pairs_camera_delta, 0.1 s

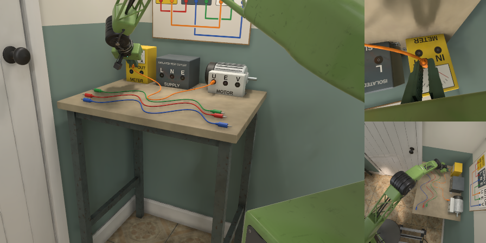R -208 -244 1323, 11 34 94, -98 -9 15, 12. Base. Camera 336, 3 -93 -35

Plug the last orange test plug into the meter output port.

position x=+5 y=+2 z=+3 rotation rx=-1.3 ry=+8.1 rz=+3.1 grip=-12 | base forward=+0 left=+0 turn_left=+0.0
